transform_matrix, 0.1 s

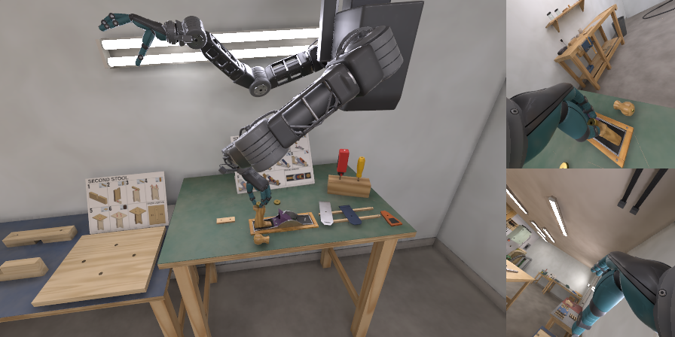R 720 127 699, 75 35 -57, 52 24 82, 96, tips 15 -12 123, 21 106 124, 4 106 125, -13 107 122. L 336 127 126, -2 0 -100, 90 -43 -2, 16, tips 17 -31 125, 22 -62 126, 4 -63 125, -12 -57 122. Base. Camera 254 862 680, 11 -87 -47, -99 -10 -5
right matrix: -0.420 0.517 0.746 0.720 0.907 0.240 0.345 0.127 0.000 0.822 -0.570 0.699; gripper: 0.096; thumb: 0.015 -0.012 0.123; index: 0.021 0.106 0.124; middle: 0.004 0.106 0.125; ring: -0.013 0.107 0.122
left matrix: 0.429 0.903 -0.018 0.336 0.903 -0.429 0.003 0.127 -0.005 -0.017 -1.000 0.126; gripper: 0.016; thumb: 0.017 -0.031 0.125; index: 0.022 -0.062 0.126; middle: 0.004 -0.063 0.125; ring: -0.012 -0.057 0.122
base: 0.000 0.000 0.000

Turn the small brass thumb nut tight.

right matrix: -0.420 0.517 0.746 0.720 0.907 0.240 0.345 0.127 0.000 0.821 -0.570 0.699
left matrix: 0.429 0.903 -0.018 0.336 0.903 -0.429 0.002 0.126 -0.006 -0.017 -1.000 0.127; gripper: 0.024; thumb: 0.017 -0.028 0.125; index: 0.022 -0.066 0.125; middle: 0.004 -0.066 0.125; ring: -0.012 -0.062 0.122
